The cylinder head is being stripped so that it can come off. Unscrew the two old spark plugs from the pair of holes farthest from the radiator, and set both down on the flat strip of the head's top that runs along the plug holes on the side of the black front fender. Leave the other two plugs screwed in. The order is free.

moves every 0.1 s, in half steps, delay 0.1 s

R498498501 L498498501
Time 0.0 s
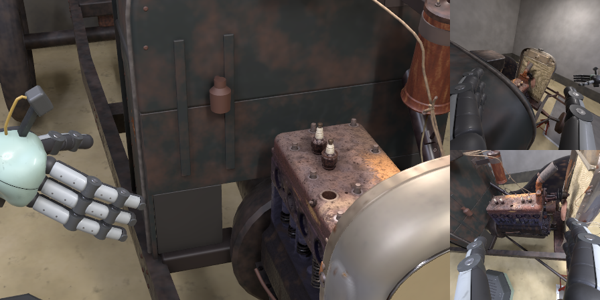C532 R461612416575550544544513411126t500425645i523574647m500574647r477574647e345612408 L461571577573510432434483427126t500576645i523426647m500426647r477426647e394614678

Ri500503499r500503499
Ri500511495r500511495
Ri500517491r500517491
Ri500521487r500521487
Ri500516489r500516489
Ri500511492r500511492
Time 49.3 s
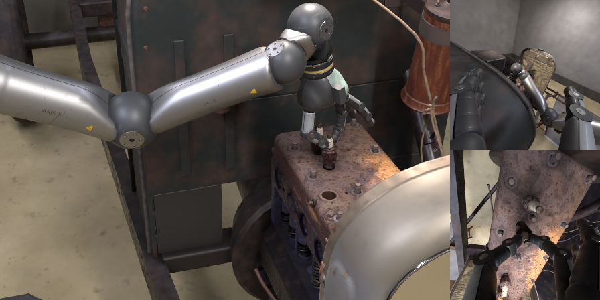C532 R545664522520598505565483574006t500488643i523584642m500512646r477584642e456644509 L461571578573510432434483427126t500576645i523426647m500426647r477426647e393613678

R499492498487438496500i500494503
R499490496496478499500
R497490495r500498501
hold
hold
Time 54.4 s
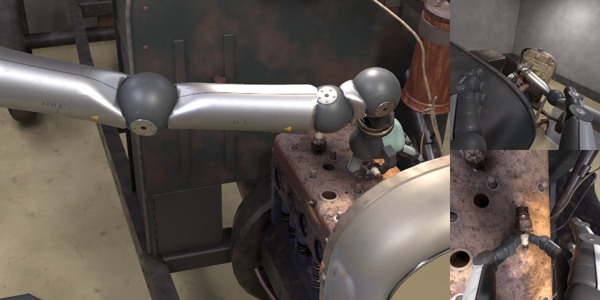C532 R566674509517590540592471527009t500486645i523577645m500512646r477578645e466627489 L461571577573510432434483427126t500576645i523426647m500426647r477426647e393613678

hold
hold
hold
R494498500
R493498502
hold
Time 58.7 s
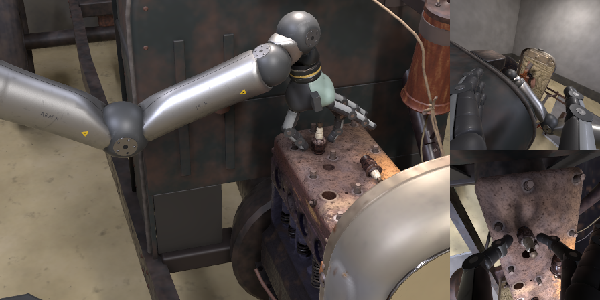C532 R542673535521598506596478518036t500472644i523602629m500526646r477603629e451651511 L461571577573510432434483427126t500576645i523426647m500426647r477426647e393613678

Rt500508498i500498502m500489497r500497502
R497498497t500496502i500502498m500504502r500501499
Rt500499501r500502498
Rt500501501m500503501
Rt500504500
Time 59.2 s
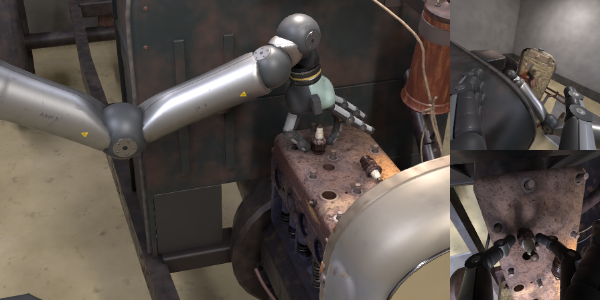C532 R542673535521598506596479519032t500475644i523602630m500525647r477599632e451652511 L461571577573510432434483427126t500576645i523426647m500426647r477426647e393613678

Rt500504500
Rt500504500
Rt500504500
Rt500504500
Rt500501500m500496499
Rt500510496i500498502m500482494r500501499
Rt500519492i500496503m500469487r500498502
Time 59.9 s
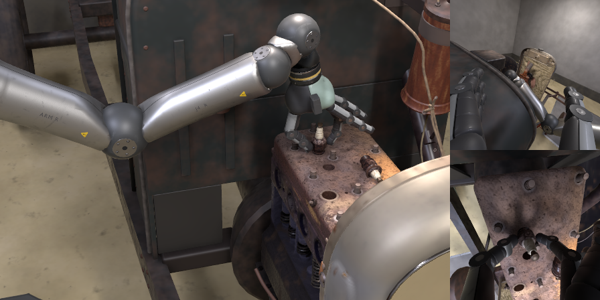C532 R542673535521598506596479519027t500480645i523602629m500525646r477600632e451652511 L461571577573510432434483427126t500576645i523426647m500426647r477426647e393613678

Rt500519492i500494505r500495504
Rt500520491i500494505m500471487r500493505
Rt500522489i500494505m500467484r500494505
Rt500524488i500493505m500464481r500494504
Rt500525487i500493504m500462479r500493504
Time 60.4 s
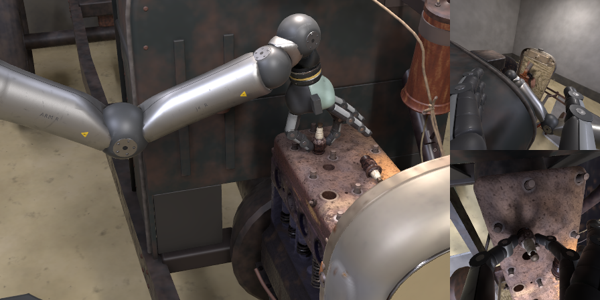C532 R542674535520598506596479519021t500482644i523594635m500521646r477592638e451652511 L461571577573510432434483427126t500576645i523426647m500426647r477426647e393613678

Ri500493504r500495503
Ri500493504r500495503
Ri500494503r500495503
R499494498i500495503
Ri500495503
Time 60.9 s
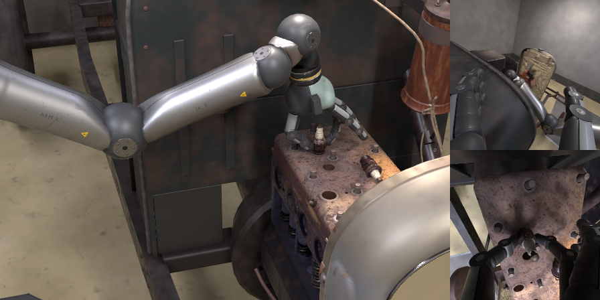C532 R542674535520598506596479519021t500482644i523585641m500521645r477584642e451652511 L461571577573510432434483427126t500576645i523426647m500426647r477426647e393613678

hold
Ri500495503
hold
R498494499499488498500
R498494499493468496500
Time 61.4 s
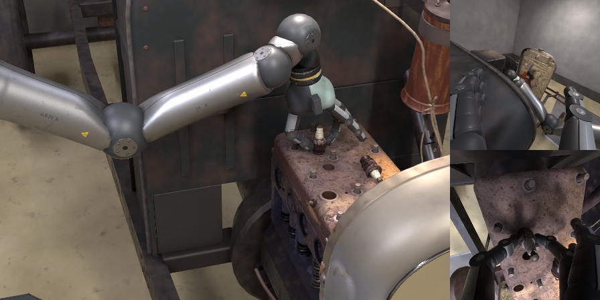C532 R542674535520598506596479519021t500482644i523579645m500521645r477582644e451652511 L461571577573510432434483427126t500576645i523426647m500426647r477426647e393613678

R498494499489446495500
R498494499485426494500
R500496500483416493500
R499496502483414493500
R498496501487434494500t500513495m500480492
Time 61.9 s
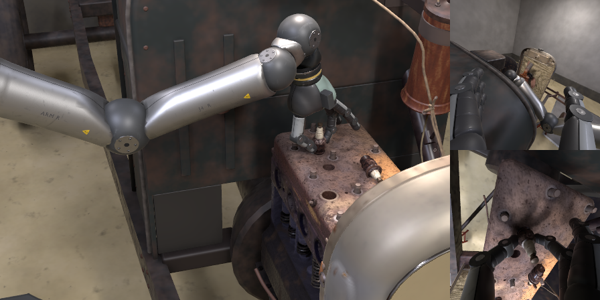C532 R542673534521598506571481568020t500483643i523578645m500520645r477582644e452649512 L461571577573510432434483427126t500576645i523426647m500426647r477426647e393613678

R498496501492468498500t500501500m500500501
R498496501498492499500t500499500
Rm500501500
Rt500501499m500501499
Rt500501499
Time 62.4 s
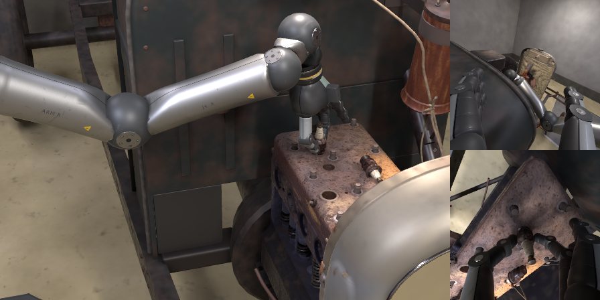C532 R543673535521598506547484587025t500479644i523578645m500522646r477582644e453647512 L461571577573510432434483427126t500576645i523426647m500426647r477426647e393613678

Rt500498499m500503500
hold
Rm500501500
hold
R497486497502508501500
R497464497506522502500
R499460498510548503500t500500501i500525484m500499501r500521485
R499478498517580507500t500502501m500497501
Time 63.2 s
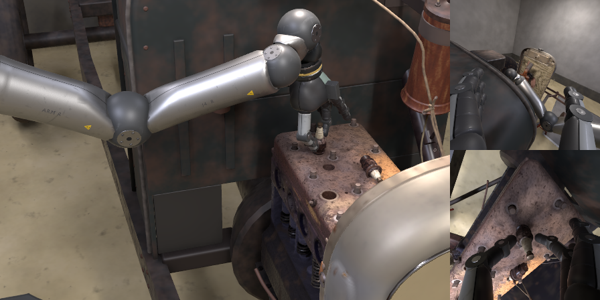C532 R543668535521597507557482580029t500477643i523578645m500524646r477583643e453646513 L461571577573510432434483427126t500576645i523426647m500426647r477426647e393613678

R499494498521600508500
R499500498521606508500t500503501i500507494m500496500r500506495
R499498498523606507500t500503501m500495500
R497498497523606507500t500504500m500495500
R497498497521604506500t500505500m500495500
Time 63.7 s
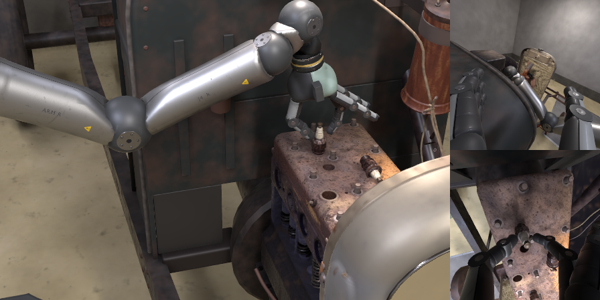C532 R543667535521598506598479497021t500480645i523602630m500519646r477603629e452650511 L461571577573510432434483427126t500576645i523426647m500426647r477426647e393613678

R499498498523604507500t500505500m500495500
R499498498517580505500t500505500m500495500
R499500498508540502500t500499500m500495500
R499500498502510501500t500504499m500496499
Rt500514494i500499501m500482491r500498502
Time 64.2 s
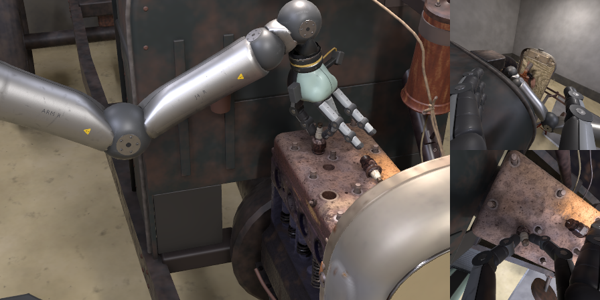C532 R542667535521598506574488434012t500483645i523602630m500513647r477603629e452651509 L461571577573510432434483427126t500576645i523426647m500426647r477426647e393613678

Rt500525488i500496504m500468481r500495505
Rt500529484i500493506m500463475r500492506
Ri500492506r500493506
Ri500493505m500463475r500494505
R501498498i500494504r500493505
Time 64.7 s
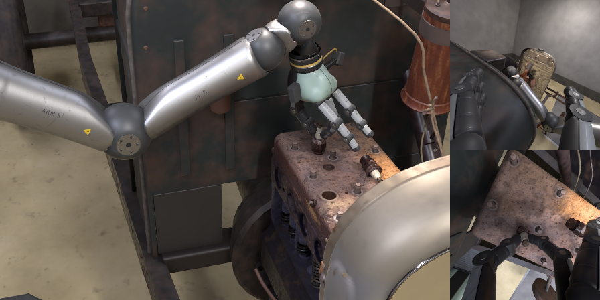C532 R542667535521598506574488434007t500486644i523594636m500511645r477595635e452651509 L461571578573510432434483427126t500576645i523426647m500426647r477426647e393613678

Ri500493504
Ri500493504
R499498498494476498500i500493504r500496502
R499498498487434494500i500493504r500496502
R501498498481404493500r500496502
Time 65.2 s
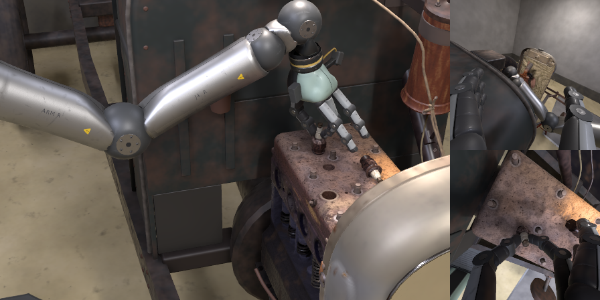C532 R542667535521598506583486446007t500486644i523584642m500511645r477587641e452651509 L461571578573510432434483427126t500576645i523426647m500426647r477426647e393613678

R499498498477396492500r500495502
R498498499477394492500e508482515
R498496499477394493500i500499500r500495502
R498496499477394492500
R498498499477396492500
